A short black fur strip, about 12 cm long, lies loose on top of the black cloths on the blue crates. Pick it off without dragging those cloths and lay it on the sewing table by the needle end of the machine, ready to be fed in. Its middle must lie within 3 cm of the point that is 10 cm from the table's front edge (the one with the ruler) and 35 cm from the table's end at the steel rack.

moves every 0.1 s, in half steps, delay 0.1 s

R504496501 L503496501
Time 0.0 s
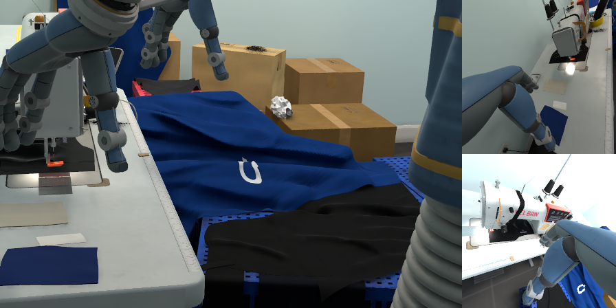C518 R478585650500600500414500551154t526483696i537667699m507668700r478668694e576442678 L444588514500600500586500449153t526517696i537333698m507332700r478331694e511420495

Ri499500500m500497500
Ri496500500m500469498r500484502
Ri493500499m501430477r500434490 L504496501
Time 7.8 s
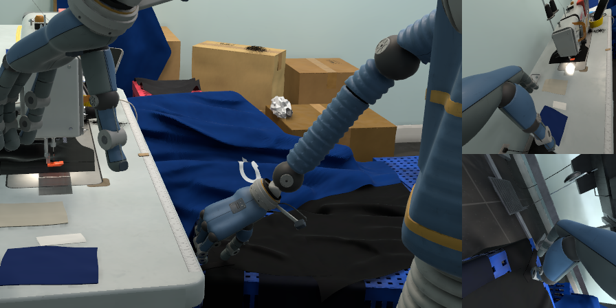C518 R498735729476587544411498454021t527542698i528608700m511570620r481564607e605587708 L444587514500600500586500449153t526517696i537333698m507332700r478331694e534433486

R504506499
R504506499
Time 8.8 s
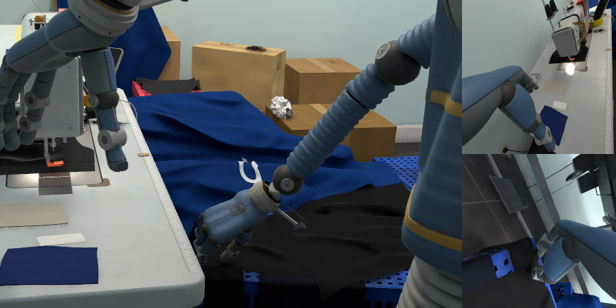C518 R497737729476587544411498455022t526542698i528608700m511570620r481564607e605590705 L444587514500600500586500449153t526517696i537333698m507332700r478331694e534433486

R507500495
Rt502498500
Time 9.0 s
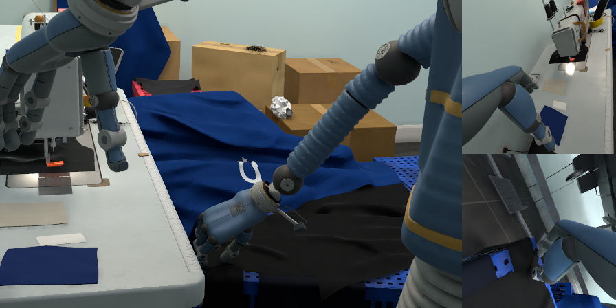C518 R497737729476587544411498455022t526542698i528608700m511570620r481564607e605590705 L444587514500600500586500449153t526517696i537333698m507332700r478331694e534433486

hold
Rt503498500
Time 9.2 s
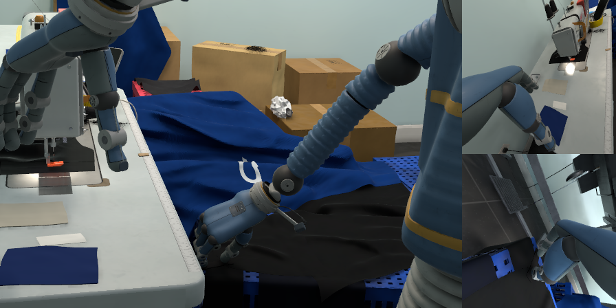C518 R497737729476587544411499454022t525542698i528608700m511570620r481564607e605590705 L444587514500600500586500449153t526517696i537333698m507332700r478331694e534433486

hold
R507498495
hold
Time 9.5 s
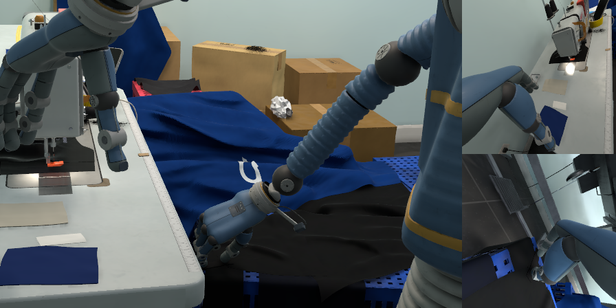C518 R497737729476587544411499455022t525541698i528608700m511570620r481564607e604591705 L444587514500600500586500449153t526517696i537333698m507332700r478331694e534433486

hold
Rt502503500i500497500
Rt501504500i500496500
Ri500496500
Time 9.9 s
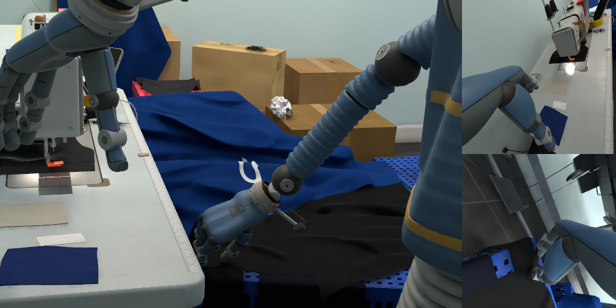C518 R497737729476587544411499455021t525541698i528607700m511570620r481564607e604591704 L444587514500600500586500449153t526517696i537333698m507332700r478331694e534433486

Rt501504500i500495500
Rt502504500i501495500
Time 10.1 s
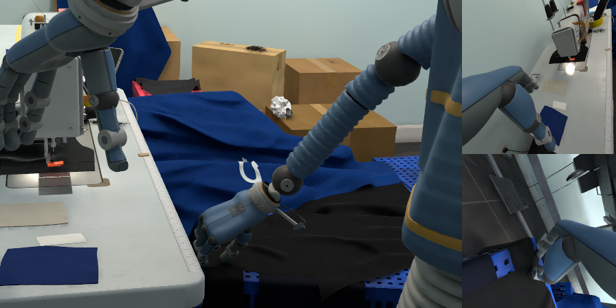C518 R497737729476587544411499455019t525543698i528605700m511570620r481564607e604591704 L444587515500600500586500449153t526517696i537333698m507332700r478331694e534433487

R507496495t502505500i501495500
Ri501494500
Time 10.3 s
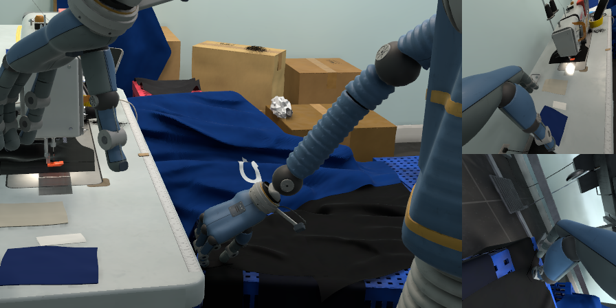C518 R497737729476587544411499455017t525544698i528603700m511570620r481564607e605591704 L444587515500600500586500449153t526517696i537333698m507332700r478331694e534433487

Rt502505500i501494500
Rt502505500i501494500
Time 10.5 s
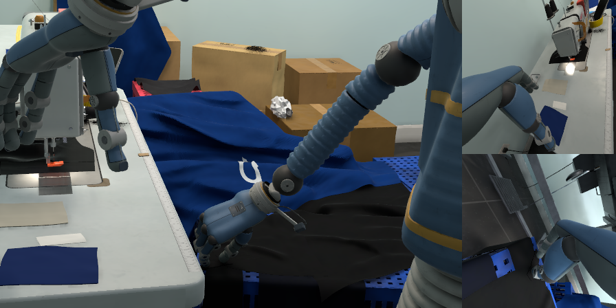C518 R497737729476587544411498455013t525546698i529600701m511570620r481564607e605591705 L444587514500600500586500449153t526517696i537333698m507332700r478331694e534433487

Rt502505500i501493500
Rt502506500i501493500
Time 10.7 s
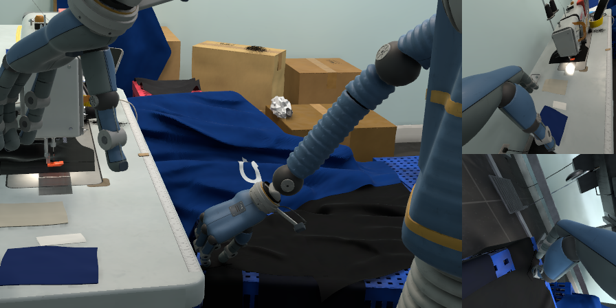C518 R497737729476587544411498455011t525547698i529598701m511570620r481564607e605591705 L444587514500600500586500449153t526517696i537333698m507332700r478331694e534433487

Rt502506500i501492500
Rt501506500i501491499
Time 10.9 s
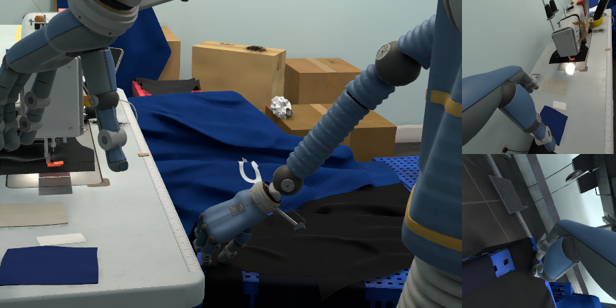C518 R497737729476587544411498455008t525549698i529595701m511570620r481564607e605591705 L444587514500600500586500449153t526517696i537333698m507332700r478331694e534433487

Rt501507500i501490499
Rt501507500i501490499
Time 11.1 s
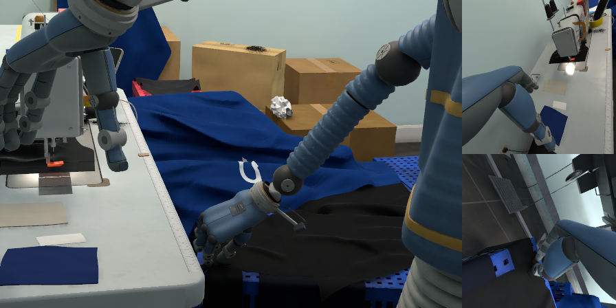C518 R497737729476587544411498455002t525553699i530590701m511570620r481564607e605591705 L444587514500600500586500449153t526517696i537333698m507332700r478331694e534433486

Rt501507500i501491499
Rt501508499i501492498
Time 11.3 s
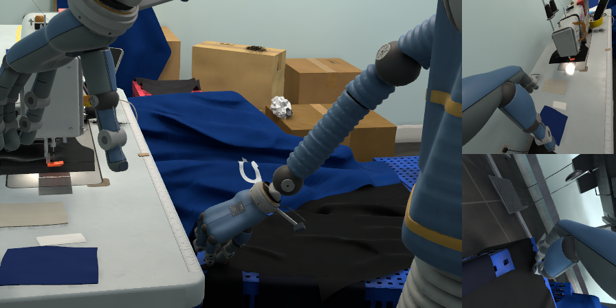C518 R497737729476587544411498455000t525555699i530587701m511570620r481564607e605591705 L444587514500600500586500449153t526517696i537333698m507332700r478331694e534433486

Rt502509499i501497499
Rt501508499
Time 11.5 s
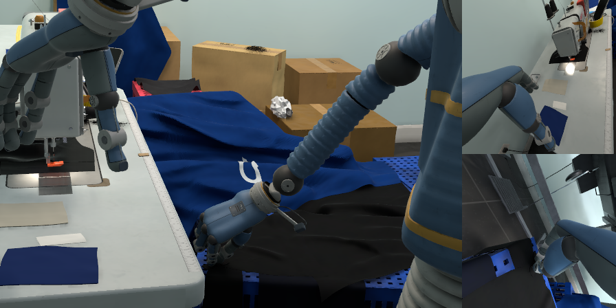C518 R497737729476587544411498455000t525558699i531583700m511570620r481564607e605591705 L444587514500600500586500449153t526517696i537333698m507332700r478331694e534433486

Rt502506499i501495499m500500499
Rt502511497i501490497m500500496r500501496
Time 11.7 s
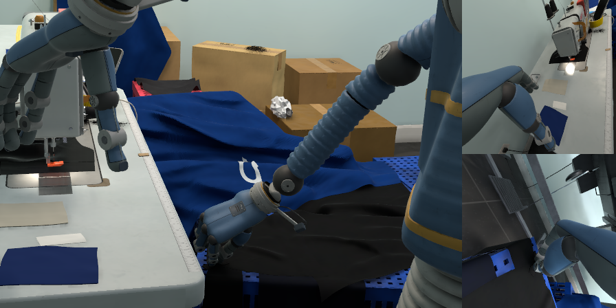C518 R497737729476587544411498455000t525559699i531583700m511570620r481564607e605591705 L444587514500600500586500449153t526517696i537333698m507332700r478331694e534433486

Rt503516495i502485495m500499495r500500495
Rt503516495i503484495m500499495r500500495
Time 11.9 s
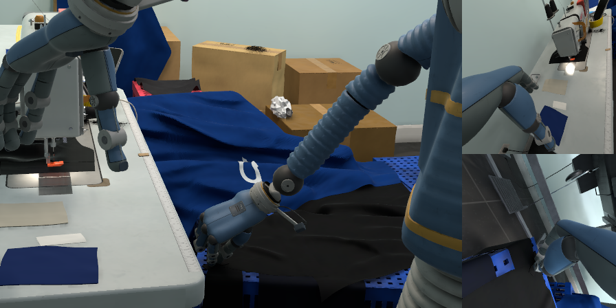C518 R497737729476587544411498455000t525560699i531583700m511570618r481565605e605591705 L444587514500600500586500449153t526517696i537333698m507332700r478331694e534433486

Rm500500495r500500495
Rm500500495r500500495
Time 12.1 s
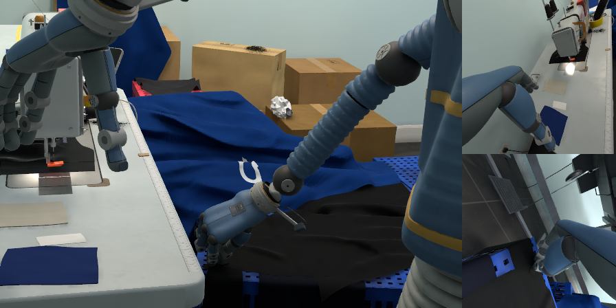C518 R497737729476587544411498455000t524561698i531582700m511569615r481565601e605591705 L444587514500600500586500449153t526517696i537333698m507332700r478331694e534433486

Rm500500495r500501495
Rm500500495r500501496
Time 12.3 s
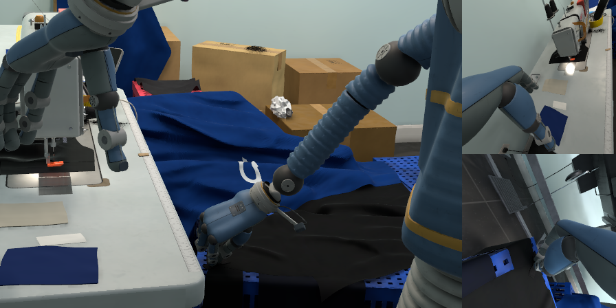C518 R497737729476587544411498455000t524563698i532581700m511570611r481565598e605591705 L444587514500600500586500449153t526517696i537333698m507332700r478331694e534433486

Rm500500495r500501496
Rm500500495r500501496
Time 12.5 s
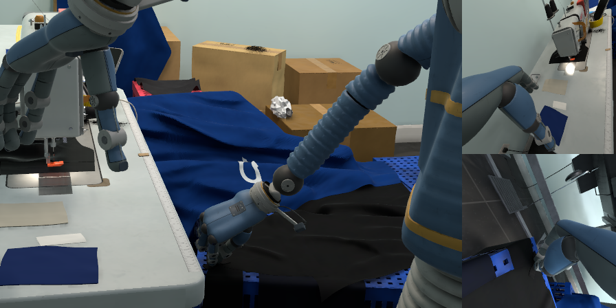C518 R497737729476587544411498455000t524563698i532581700m511570608r481566595e605591705 L444587514500600500586500449153t526517696i537333698m507332700r478331694e534433486

R508500493m500500495r500501496
Rm500501496r500502497
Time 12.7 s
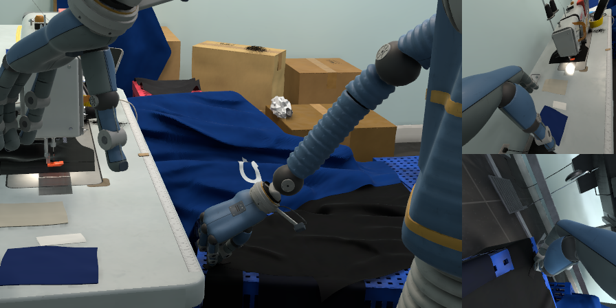C518 R497737729476587544411498455000t524563698i532581700m511570605r481566593e605591705 L444587514500600500586500449153t526517696i537333698m507332700r478331694e534433486

Rm500502498r500502498
Rm500502498r500502499
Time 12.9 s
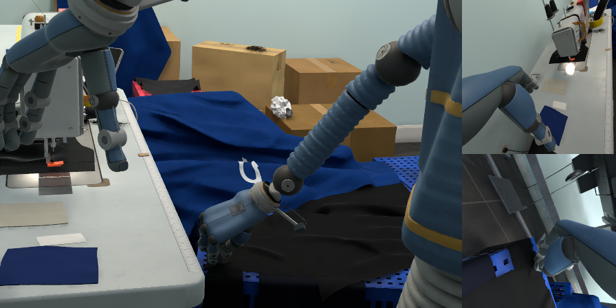C518 R497737729475586544411498455000t524563698i532581700m511571602r481568591e605591705 L444587514500600500586500449153t526517696i537333698m507332700r478331694e534433486

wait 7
R507498495
R507490495
R506480494
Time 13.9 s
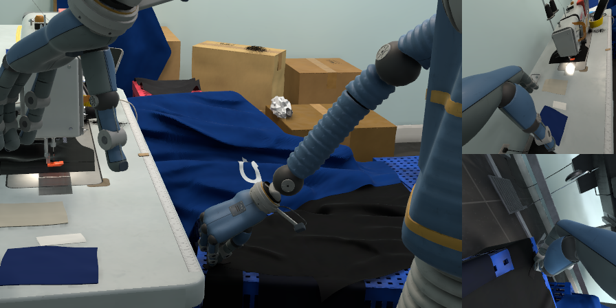C518 R497737730476587544411498455000t524563698i532581700m511572601r481569590e605590705 L444587514500600500586500449153t526517696i537333698m507332700r478331694e534433487

R506464494
R502448495
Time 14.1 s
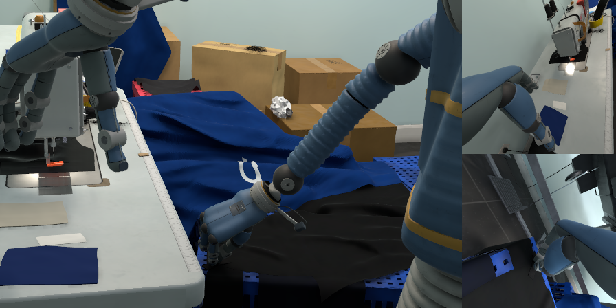C518 R497736729476587544411498455000t524563698i532581700m511572601r481569590e605590706 L444588515500600500586500449153t526517696i537333698m507332700r478331694e534433487

R502434499
R503430497
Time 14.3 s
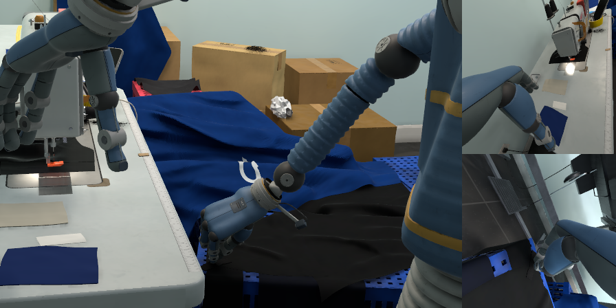C518 R498732729475586544411498455000t524563698i532581700m511572601r481569590e604582712 L444587515500600500586500449153t526517696i537333698m507332700r478331694e534433487

R504434499
R502444499e487446524
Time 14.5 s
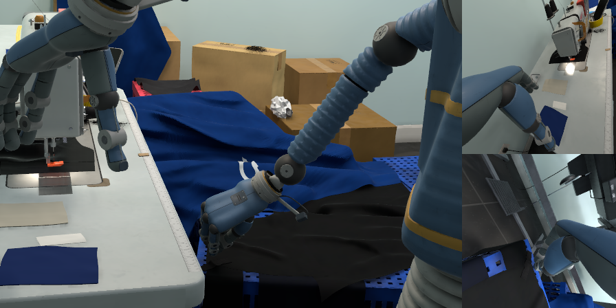C518 R498727729475586544411498455000t524563698i532581700m511572601r481569590e603578714 L444587514500600500586500449153t526517696i537333698m507332700r478331694e534433486

R501462497t503510497i500493497m500500501r500500501e491470512
Rm500500502r500499502e496490501
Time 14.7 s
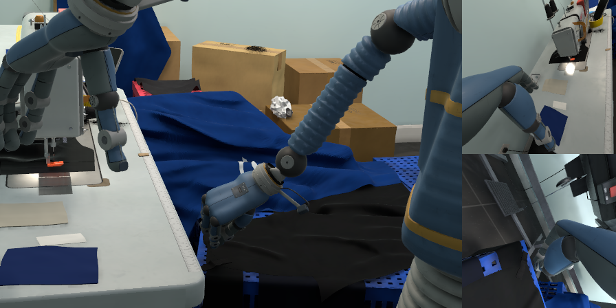C518 R498722729475586544411498455000t524563698i532581700m511572601r481569590e602572717 L444587514500600500586500449153t526517696i537333698m507332700r478331694e534433486

Ri501492497m500500503
Rt503506498i501495498m500501497r500501497
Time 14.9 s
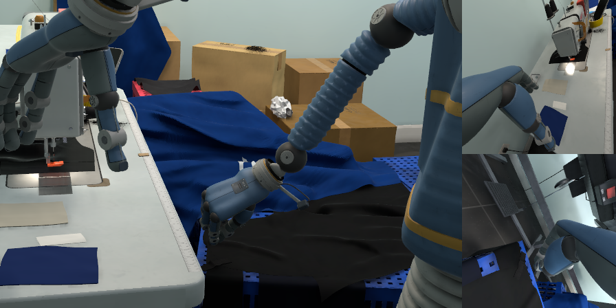C518 R498720729476587544411498455000t524563698i531583700m511572602r481568591e602570718 L444587515500600500586500449153t526517696i537333698m507332700r478331694e534433486

Rt503501499i501500499m500500499r500501498
Ri501500500m500499502r500499502
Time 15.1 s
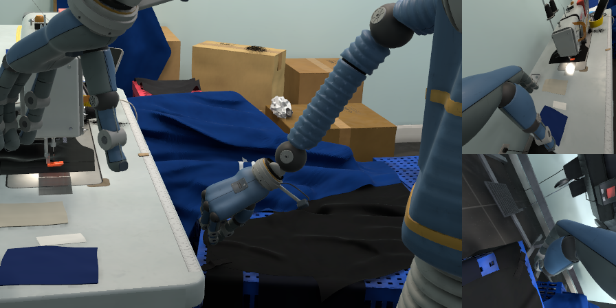C518 R498720729476587544411498455000t524564697i531583700m511572602r481568591e602570718 L444587515500600500586500449153t526517696i537333698m507332700r478331694e534433486

Rt502501499m500498506r500498505
R502494499i500499500m500499506r500498506
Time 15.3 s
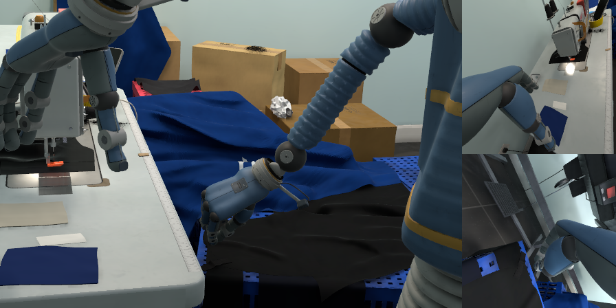C518 R498720729476587544411498455000t524563697i531584700m511572602r481569590e602570718 L444587515500600500586500449153t526517696i537333698m507332700r478331694e534433486

R502492499t502501500m500500505r500499504
Rm500500503r500499503
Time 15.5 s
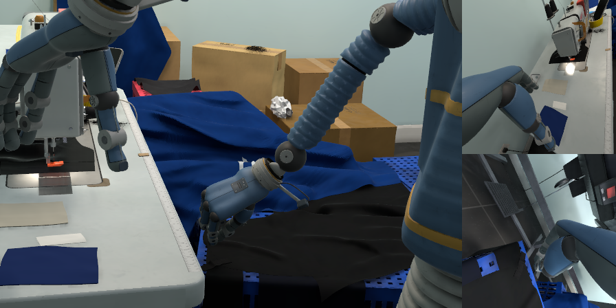C518 R498720729476587544411498455000t524562697i532584700m511571606r481567594e602570718 L444587515500600500586500449153t526517696i537333698m507332700r478331694e534433486

Rm500500502
hold
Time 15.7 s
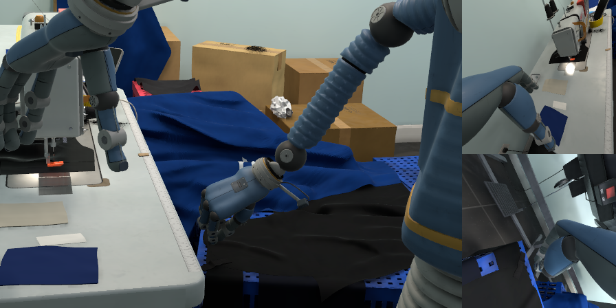C518 R498720729476587544411498455000t524562697i531584700m511571609r481567596e602569718 L444587514500600500586500449153t526517696i537333698m507332700r478331694e534433486

hold
R501512497503494501500t502501500m500500501r500500501
R502528499506486504500t502494500i499508501m500499504r500499504
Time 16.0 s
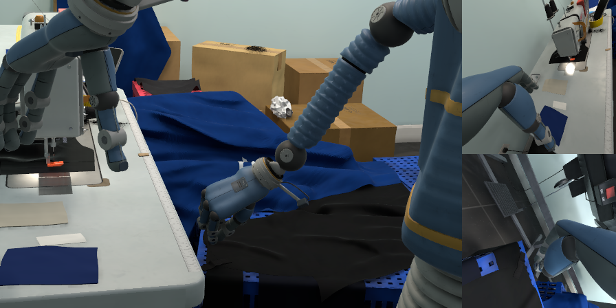C518 R498720729476587544411498454000t524562697i531584700m511571609r481566597e602569718 L444587514500600500586500449153t526517696i537333698m507332700r478331694e534433486

R507538502508480506500t501485501i497518501m500499508r500499507
R508536506508480506500t501481500i497522500m500500509r500499508
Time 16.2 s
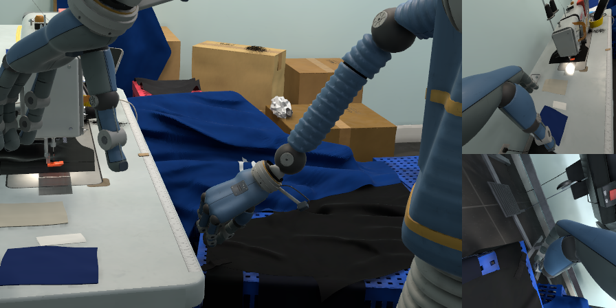C518 R497724729472585544414499449000t526557697i530591701m511570613r481565601e605576717 L444588514500600500586500449153t526517696i537333698m507332700r478331694e534433486

R510530505506480506500t500486500
R509530501506480506500
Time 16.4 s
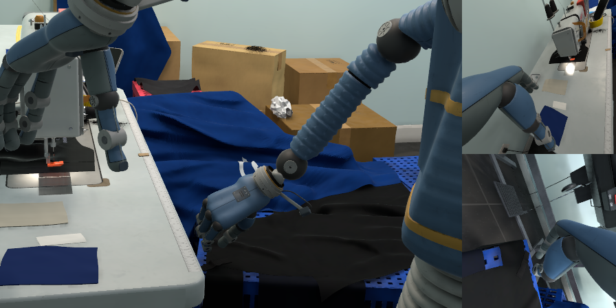C518 R498727730469584544417499444017t526545697i529605700m511570619r481565606e607581715 L444587515500600500586500449153t526517696i537333698m507332700r478331694e534433486

R508530499506482504500
R505522496504488505500t500500501
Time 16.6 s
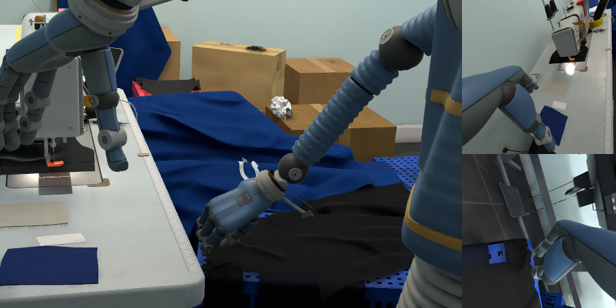C518 R498730730465583544421498439019t526543697i528607700m511570619r481565606e607584713 L444587515500600500586500449153t526517696i537333698m507332700r478331694e534433486

hold
hold
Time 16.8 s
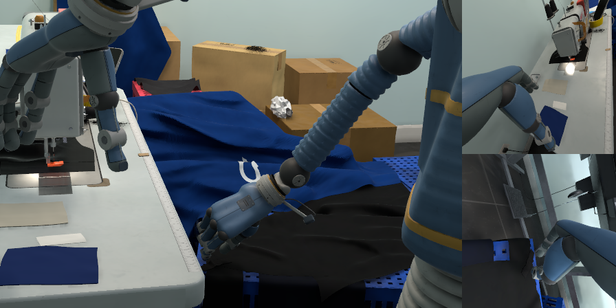C518 R498732730463582543422498437020t526543698i528607700m511570619r481565606e606585711 L444588515500600500586500449153t526517696i537333698m507332700r478331694e534433486

hold
hold
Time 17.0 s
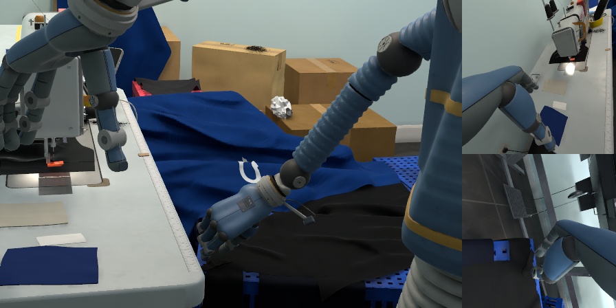C518 R498732730462582543422498437019t526543698i528607700m511570619r481565606e606586710 L444587515500600500586500449153t526517696i537333698m507332700r478331694e534433486

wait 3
R505496496
Rt500501500
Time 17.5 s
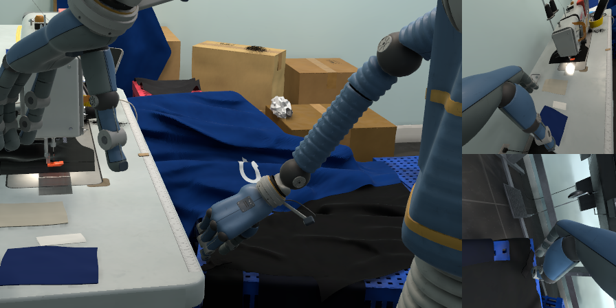C518 R498732730463582544422498437019t526544698i528607700m511570619r481565606e606586710 L444587515500600500586500449153t526517696i537333698m507332700r478331694e534433486

hold
R506494498
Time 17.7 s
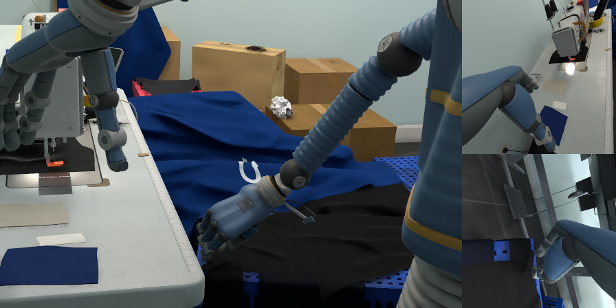C518 R498732730463582544422498437019t526544698i528607700m511570619r481565606e606586710 L444587514500600500586500449153t526517696i537333698m507332700r478331694e534433486

hold
R504494499
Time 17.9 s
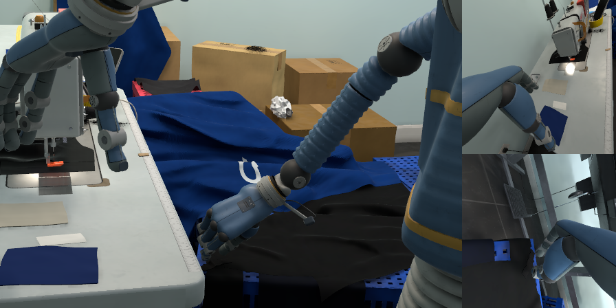C518 R498732730463582544422498437018t526544698i528607700m511570619r481565606e607586710 L444587514500600500586500449153t526517696i537333698m507332700r478331694e534433486

R504496499
R502500499
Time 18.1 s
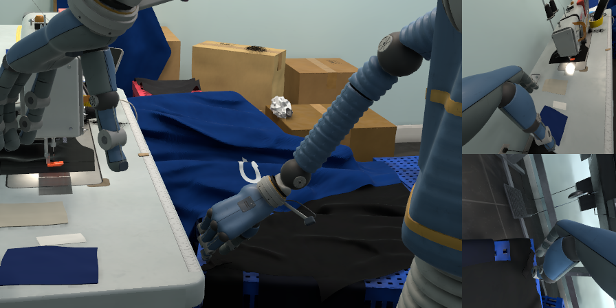C518 R498732730463582544422498437018t526544698i528607700m511570619r481565606e607586711 L444587515500600500586500449153t526517696i537333698m507332700r478331694e534433486

R503506497
R503508497500498500500
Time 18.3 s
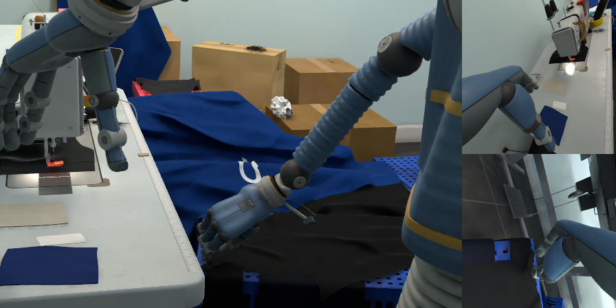C518 R498732730463582544422498437018t526544698i528607700m511570619r481565606e606586710 L444587514500600500586500449153t526517696i537333698m507332700r478331694e534433486

R503508497
R502508499500500500500
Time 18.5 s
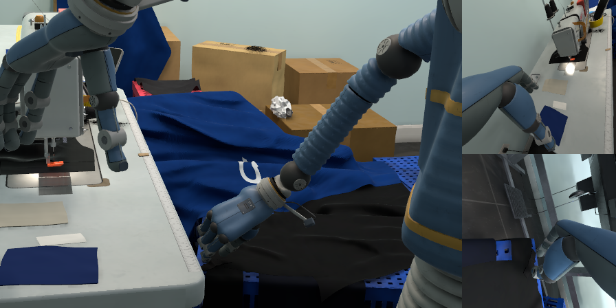C518 R498734730462582543423498436018t526544698i528607700m511570619r481565606e605588708 L444587514500600500586500449153t526517696i537333698m507332700r478331694e534433486

R504508499
R504508499
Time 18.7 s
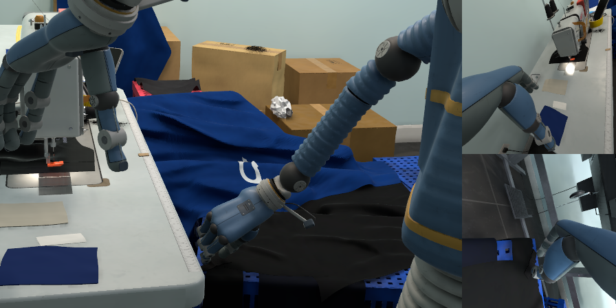C518 R498735730462582543423498436018t526544698i528607700m511570619r481565606e605588707 L444587514500600500586500449153t526517696i537333698m507332700r478331694e534433486

R504506499
R503508497
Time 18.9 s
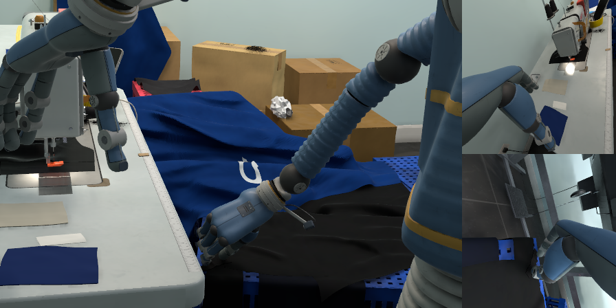C518 R498736730463582543423498437018t526544698i528607700m511570619r481565606e605589706 L444587515500600500586500449153t526517696i537333698m507332700r478331694e534433486

R504508499
R504508499i499500500
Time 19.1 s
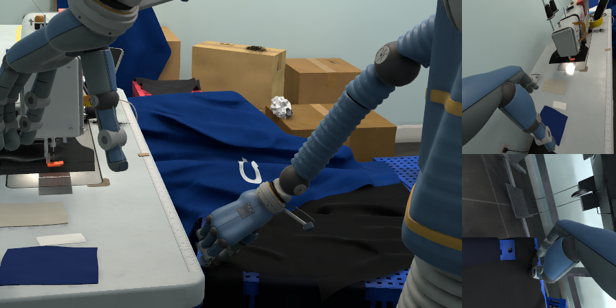C518 R498737730463582543423498437018t526544698i528607700m511570619r481565606e604591704 L444587514500600500586500449153t526517696i537333698m507332700r478331694e534433486

R504494499
Rt502499500i500499500
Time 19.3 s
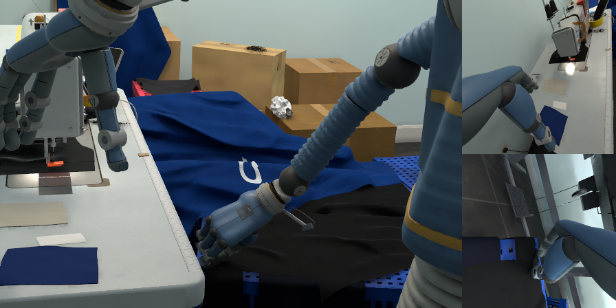C518 R498737730463582543423498437018t524545698i528607700m511570619r481565606e604592702 L444587514500600500586500449153t526517696i537333698m507332700r478331694e534433486

R506492498i500499500
hold
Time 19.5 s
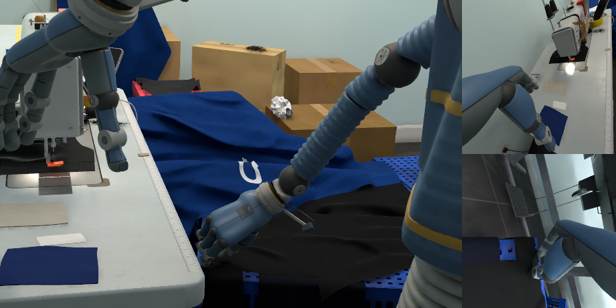C518 R498737730463582544423499437018t526544698i528606700m511570619r481565606e604591703 L444588515500600500586500449153t526517696i537333698m507332700r478331694e534433486

Rt502500500
Rt502500500
